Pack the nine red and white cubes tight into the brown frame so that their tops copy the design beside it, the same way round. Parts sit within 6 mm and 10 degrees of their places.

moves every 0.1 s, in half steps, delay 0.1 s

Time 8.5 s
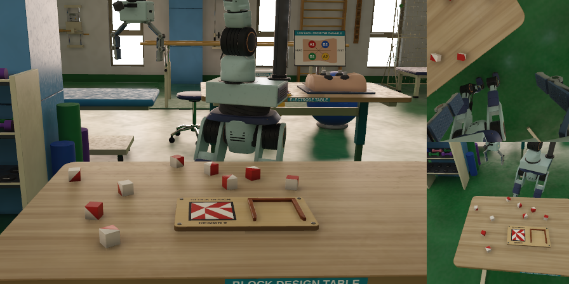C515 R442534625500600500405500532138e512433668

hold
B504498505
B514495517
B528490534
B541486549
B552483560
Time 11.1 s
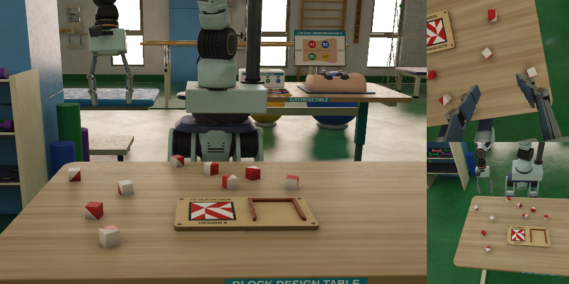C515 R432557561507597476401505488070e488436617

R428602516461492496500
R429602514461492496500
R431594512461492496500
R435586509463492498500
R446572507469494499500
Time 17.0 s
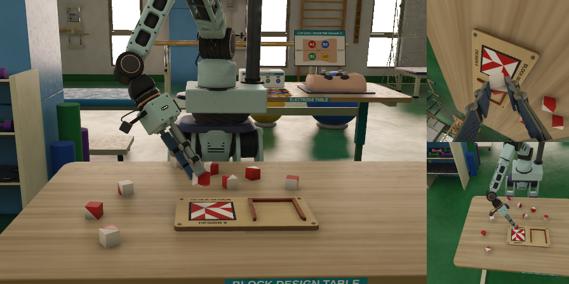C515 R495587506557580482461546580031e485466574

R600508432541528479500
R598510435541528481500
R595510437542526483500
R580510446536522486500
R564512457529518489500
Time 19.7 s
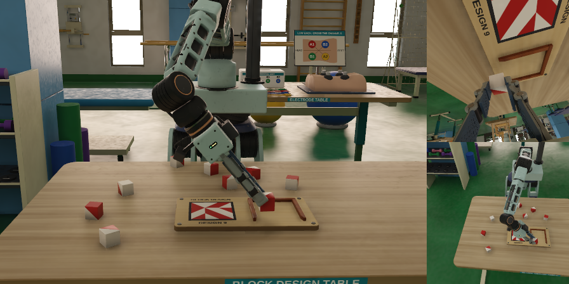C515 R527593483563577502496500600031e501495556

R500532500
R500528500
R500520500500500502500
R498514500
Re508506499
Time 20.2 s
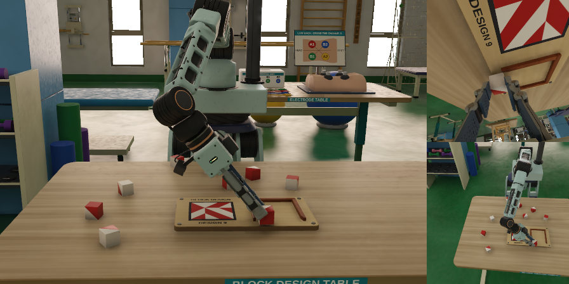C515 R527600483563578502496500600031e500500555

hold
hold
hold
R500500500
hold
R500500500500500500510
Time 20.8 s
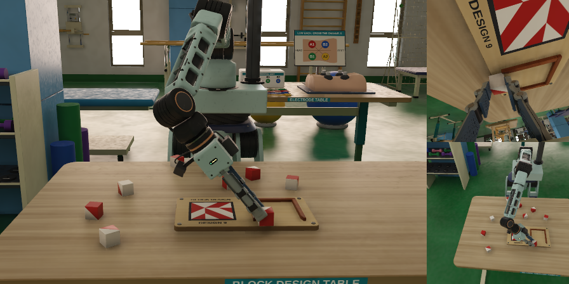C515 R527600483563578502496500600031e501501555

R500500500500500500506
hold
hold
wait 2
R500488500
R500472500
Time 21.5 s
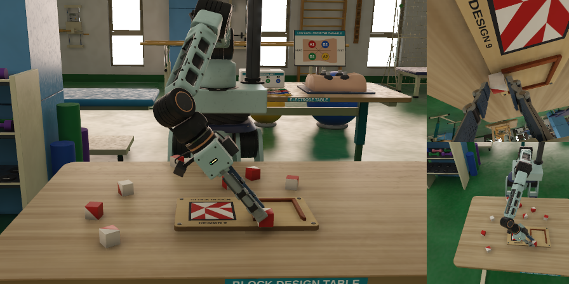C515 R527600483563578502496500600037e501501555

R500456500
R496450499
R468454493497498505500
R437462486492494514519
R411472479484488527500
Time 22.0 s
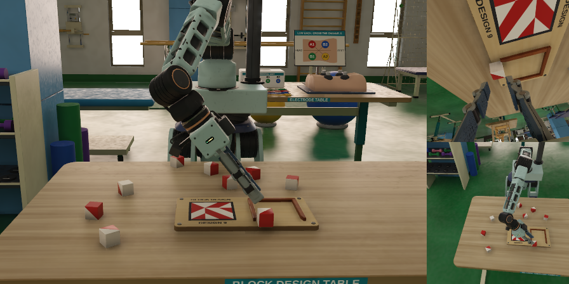C515 R522589482560580501495502600037e501494557

R401482476480482536500
R394490475479478542500
R390496474479478544500
R392500474481476544500
R390504474483476545500
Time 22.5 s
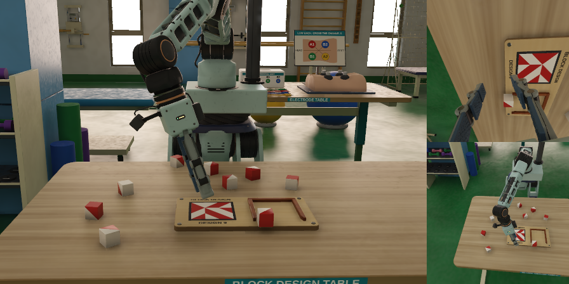C515 R494585476530595493475515596056e500489558

R392510474485476545500e518506499
R392512474486476547500e521510494
R398516475488478547500
R403520476491478544500
R420522481494482537500
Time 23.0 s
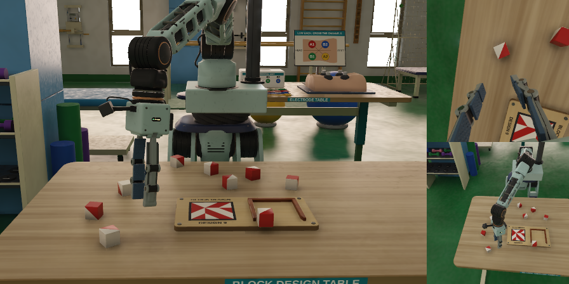C515 R466588469492598484449510585056e504491557

R437522484495486531500
R460518491497490521500
R475514494498494514500
R487508496
hold
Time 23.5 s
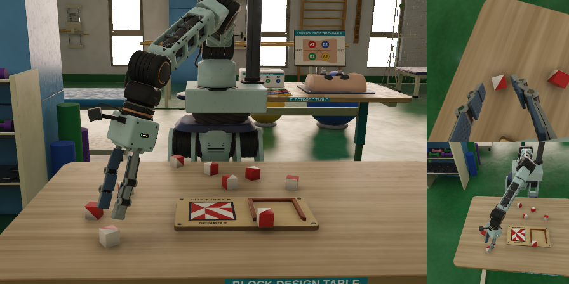C515 R453593466473594479439500579056e505497556

hold
hold
R500512500
R500526500
R500538500500502500500
R500542500
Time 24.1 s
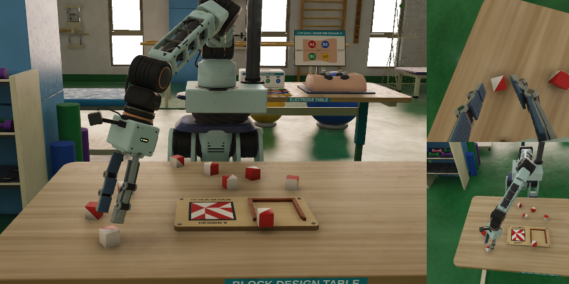C515 R452595466473594479439500579056e505499555

R500540500
R500530500
R500518500
R500512500
hold
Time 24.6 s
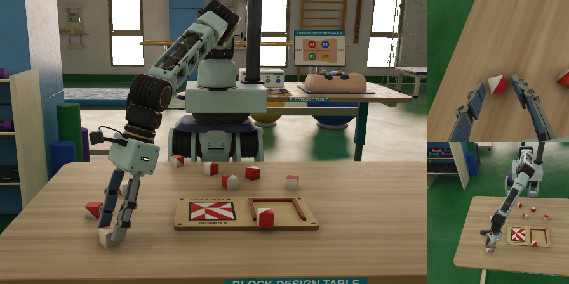C515 R452604466473594479440500580056e505504554

hold
R500498500500500500464
hold
hold
hold
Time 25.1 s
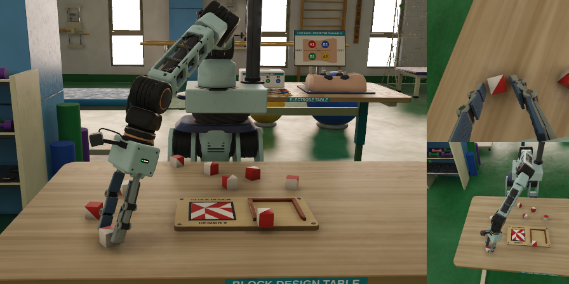C515 R452605466473594479440500580048e505505554

hold
hold
hold
hold
R500486500
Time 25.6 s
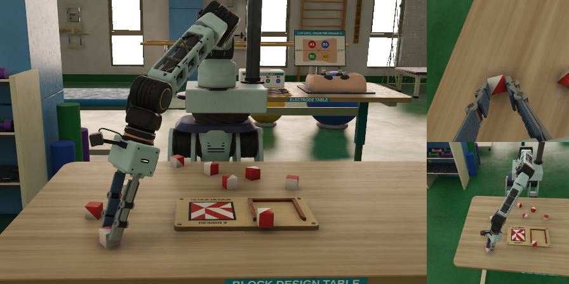C515 R452605466473594479440500580031e505505554

R504472501
R521454505500502500500
R542444509500506500500
R576444516502514500500
R601452521502520500500
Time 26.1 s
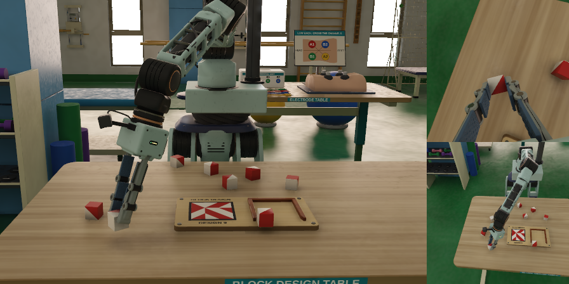C515 R459594467472594480442500582031e509497555

R615466523502524500500e591478523
R620474524502524498500e587490522
R620486524502524498500
R622490524502524500500
R620496524502524500500
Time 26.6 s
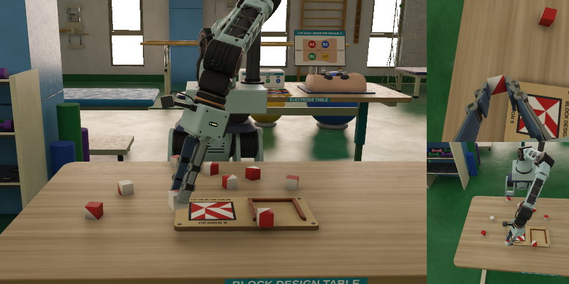C515 R490587473470594487461500592031e531491561

R622500524502522500500
R620504524500522500500
R622506524500524500500
R615510521500522500500
R605512521500520500500
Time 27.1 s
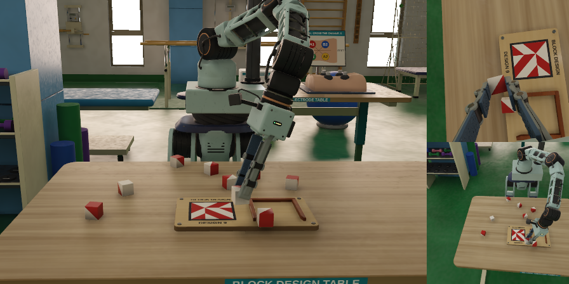C515 R523587480467594494482500598031e548495567

R588514518500518500500
R571514514500514500500
R548514510502510500500
R530510507
R512504502500502498500
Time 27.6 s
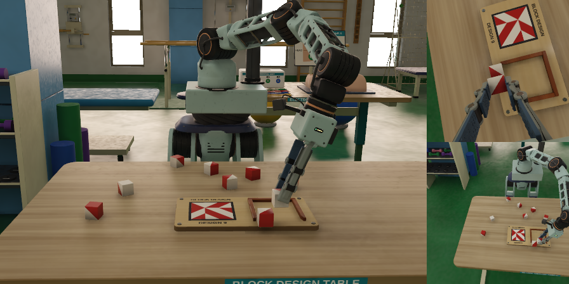C515 R542591484465594499495499600031e555503569

hold
hold
R498500500
hold
hold
hold
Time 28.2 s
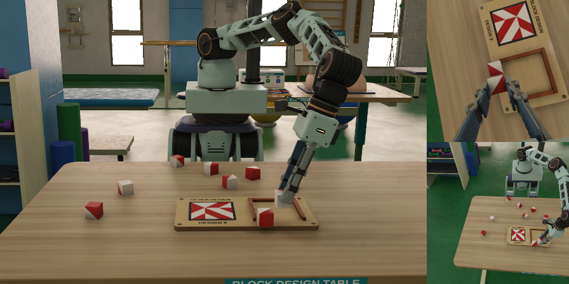C515 R543591484466594499496500600031e555504569

hold
hold
R500500498
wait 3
R498506500
R496512501
R498518500
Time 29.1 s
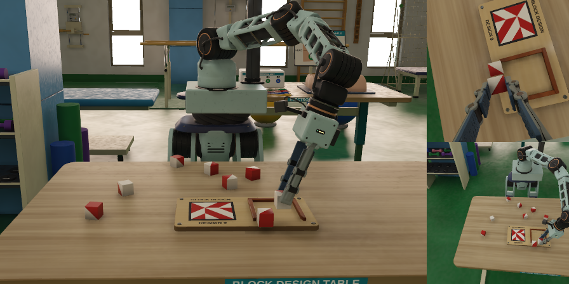C515 R543592484466594499496500600031e555504569

R500522500
R500526500
R500528500
R500526500
R500520500
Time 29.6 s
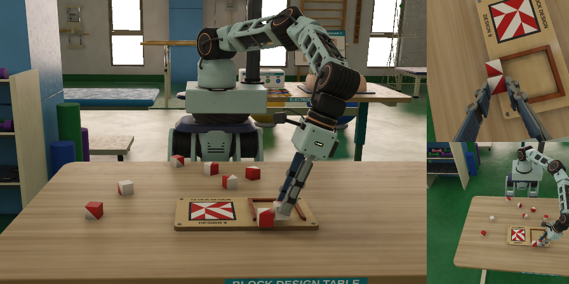C515 R543598484466594499496500600031e555507568

R500516500
R500512500
hold
R500502500
hold
hold
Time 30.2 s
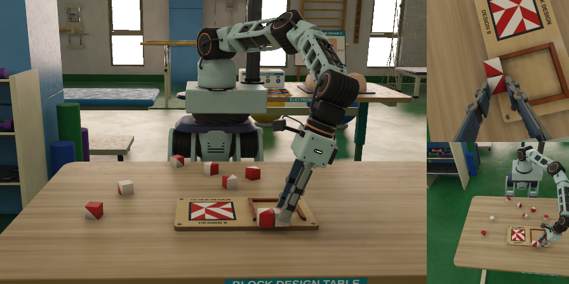C515 R542602484466594499496500600031e555510568

R500500500500502500510
R500500500500502500506
hold
hold
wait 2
R500486500
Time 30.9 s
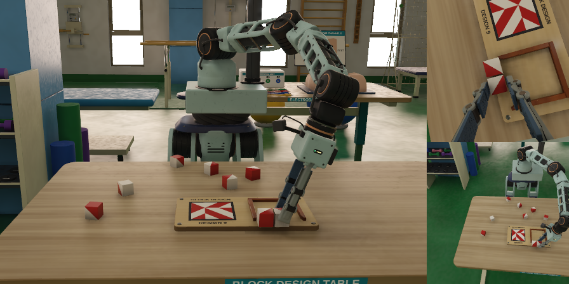C515 R542602484466594499497500600037e554510567

R500472500
R500456500
R501450504e508474509
R509450527502502502500e525464526
R517460554503506506519
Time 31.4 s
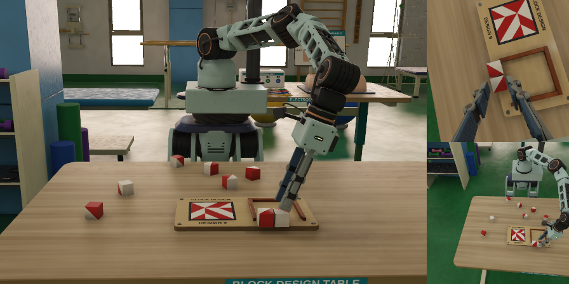C515 R542593484466594499497500600037e555505569

R526470583502512510500
R532484604502516512500
R536494616504518513500
R536500616505520515500
R535508614503520516500
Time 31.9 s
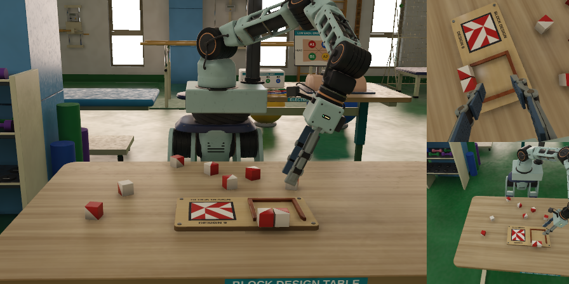C515 R550587507459591505508498600056e570493586

R535514612503520516500
R533520608503518516500e546512567
R531524600502516514500e541518560
R526524581502514512500
R519522562502512510500
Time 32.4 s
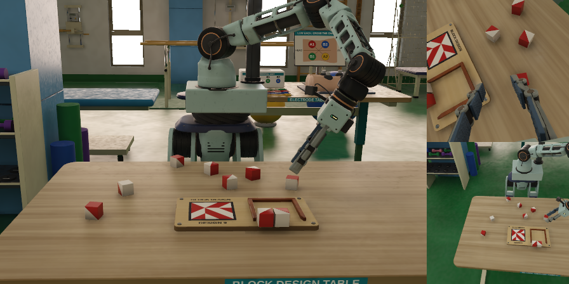C515 R559591536449585513524499597056e583493605

R511520541503508506500
R508514525503504504500
R504508511
hold
hold
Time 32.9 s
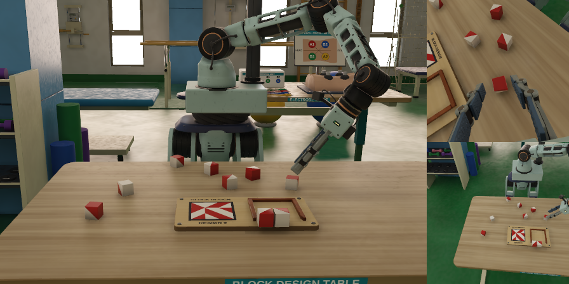C515 R562595547445582517530500595056e586496610

hold
R500512500
R498524500
R496536501
R496540501
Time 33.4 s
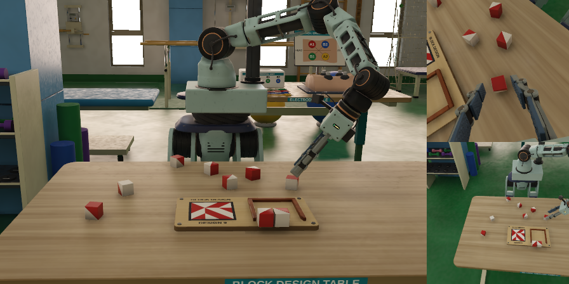C515 R562597547445582518530500595056e586497610

R498536500
R500530500
R500520500
R500510500
R500504500
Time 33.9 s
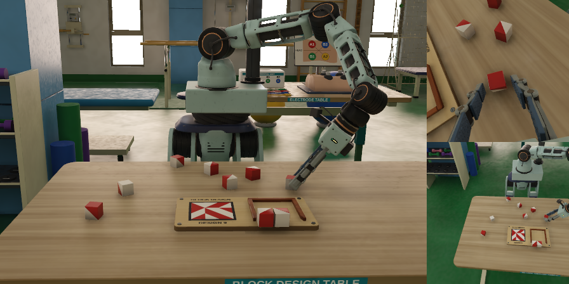C515 R561606547445582518530500595056e587503608

hold
R500500500500500500464
hold
hold
hold
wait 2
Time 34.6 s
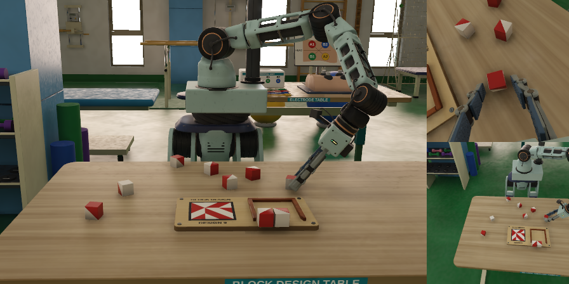C515 R561607547445582518530500595056e587503608

hold
hold
hold
hold
hold
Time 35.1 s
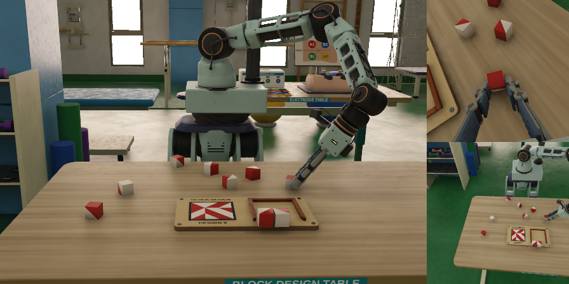C515 R561607547445582518530500595031e587503608

hold
R500486500
R500470500499500496500
R497454492499498484500
R491446481501496469500
R482448468500494451500e443390477
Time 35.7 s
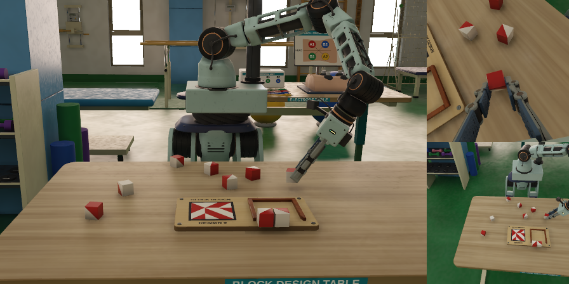C515 R561599546452586517529498596031e586496609

R479454459500492439500e418382459
R476464451497492434500e394392439
R475474445497490432500e380412425
R472482442495488432500e373438418
R472488440493490432500e370464415
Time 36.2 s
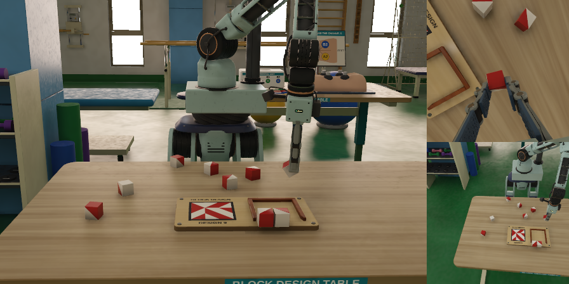C515 R555590533506599513516486598031e562469596

R472496442491490433500e372494412
R472502442488490431500e375520410
R474506444487492433500
R477510447485492438500
R481514459487494449500
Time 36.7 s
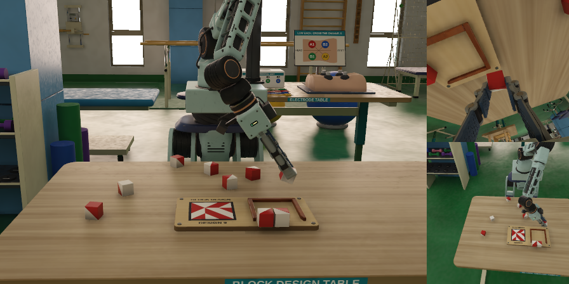C515 R548589518562579506500492600031e529469572

R484514468491496459500
R490512479493498471500
R494510489495500483500
R499504496
R500502498500500498500
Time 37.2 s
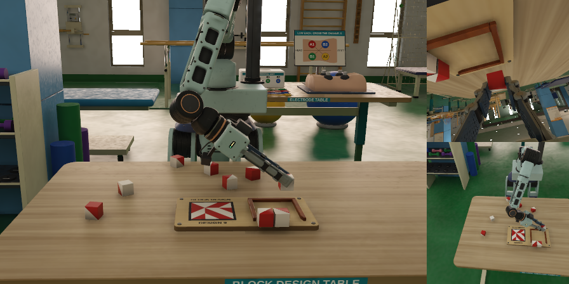C515 R544592511582558503496500600031e510483561

hold
hold
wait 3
R502508502
R504518501500498498500
R504530497
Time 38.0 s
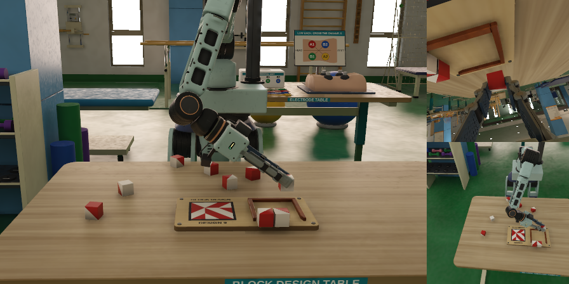C515 R544592511582558503496500600031e510484560

R501536496
R502534498498502500500
R500528500e505520493
R500520502
R503514504
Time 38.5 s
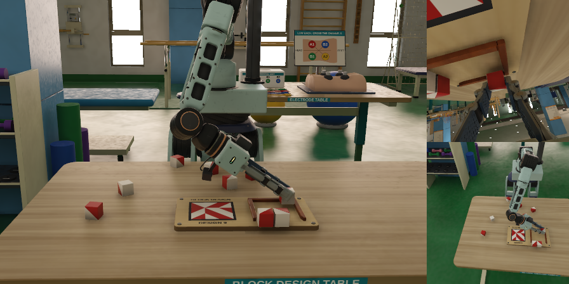C515 R545601510582557503496501600031e509491557

R502506502
hold
hold
R500500500
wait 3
R500500500500500500510
R500500500500500500506
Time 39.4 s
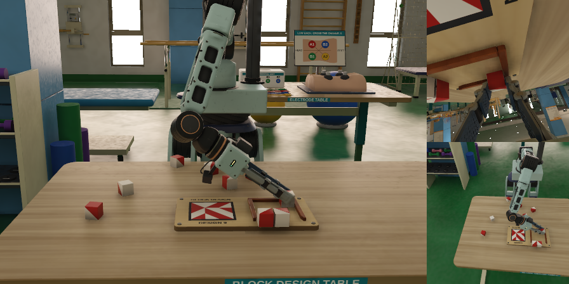C515 R545602511582557503496501600031e510492557

hold
hold
hold
hold
R500490500
R502476502
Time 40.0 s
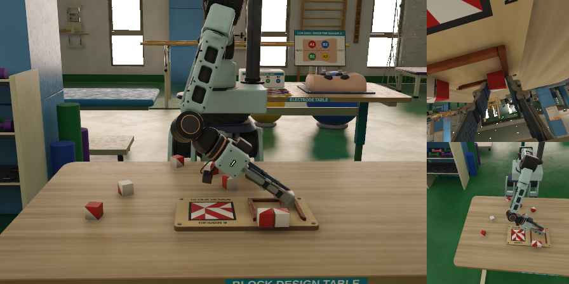C515 R545602511582557503496501600037e510492557

R502460502
R497450507500498500500
R482452525499496504500
R464460551495494509519
R450470573493488517500
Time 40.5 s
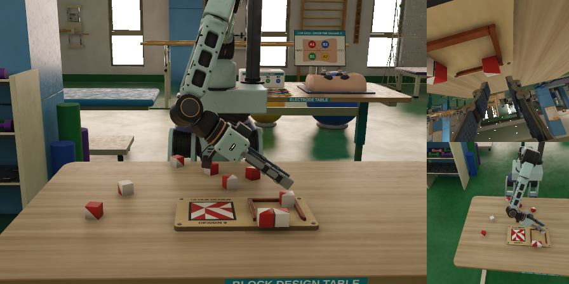C515 R544592513581558503495501600037e510483561

R438480588490480524500e517432542
R433488595489476528500
R433494597489476528500
R432500599491474528500
R434504598493472530500
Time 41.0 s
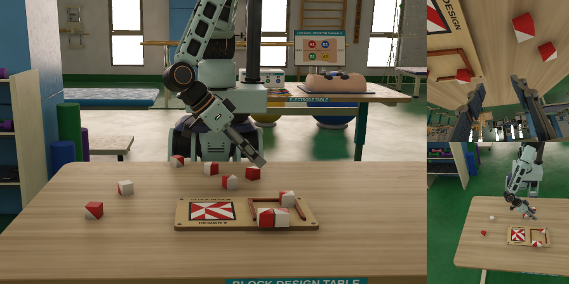C515 R530587534568573507481508598056e513464573

R433506597495470529500
R433508597494470527500e517466540
R434514592496472527500
R441516585498474525500
R451518571499476520500
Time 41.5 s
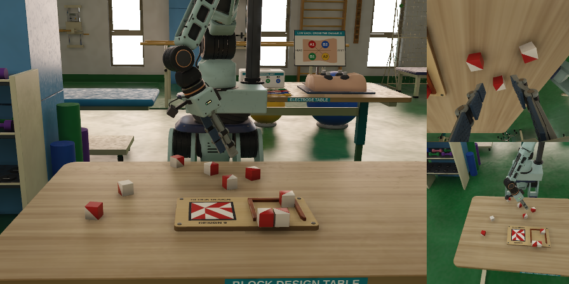C515 R510589562543589516453507588056e516453584

R461518555501480516500
R472516537502486512500
R482512523502492510500
R492508512
hold
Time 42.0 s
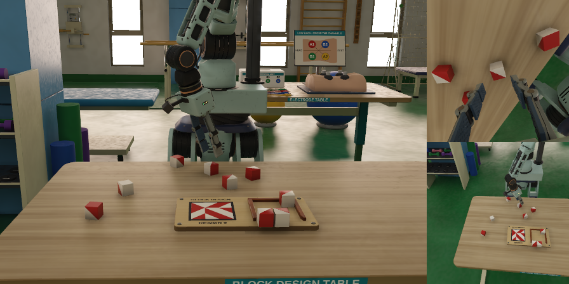C515 R501593576528594520440500580056e517451587

hold
hold
hold
R500512500
R500524500500498500500
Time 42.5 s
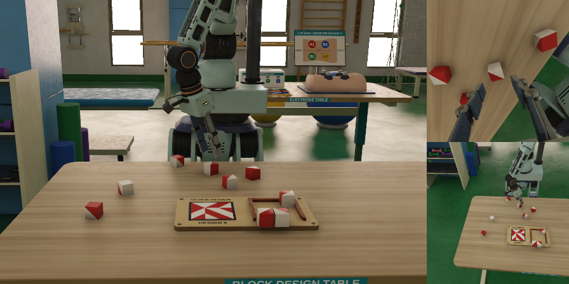C515 R501593576527594521440500580056e517451587

R500536498
R500540498
R498536500
R500528502
R500518500
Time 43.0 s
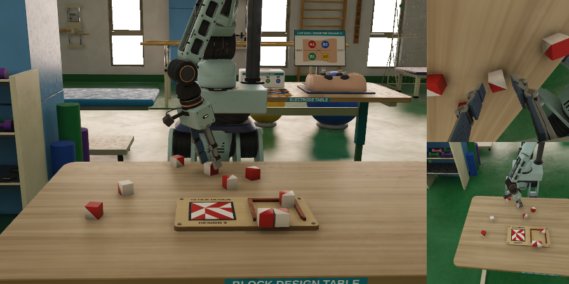C515 R501603576527594521439500579056e515457580

R500510500
hold
hold
hold
R500500500500500500464
hold
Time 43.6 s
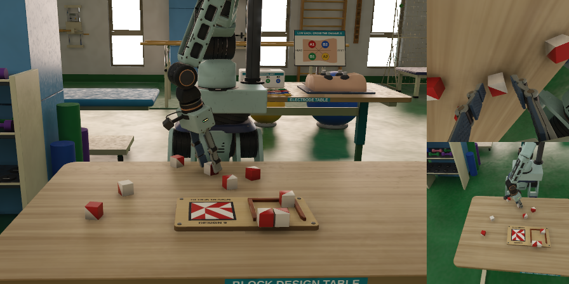C515 R501605576527594521439500579056e514459578

hold
hold
hold
hold
hold
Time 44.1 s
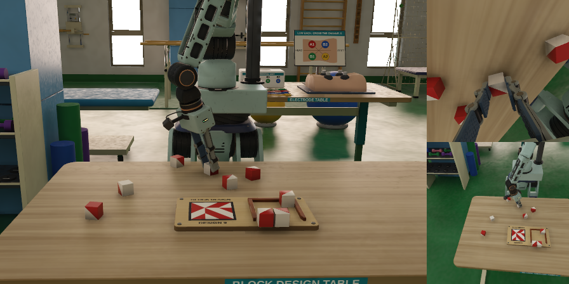C515 R501605576527594521439500579031e514459578

hold
R500486500
R503470495e516482520
R515452479500494500500
R529442455498486500500
R548444425498476502500
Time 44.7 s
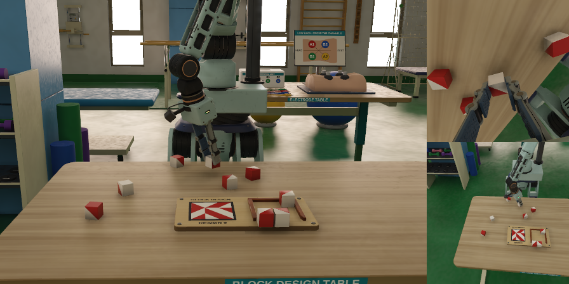C515 R503597573526594521437500577031e518455582

R563454402498464502500
R572470388498458502500
R574482386498458500500e549536479
R574490386498460500500e545548468
R576494386498458500500e540556461
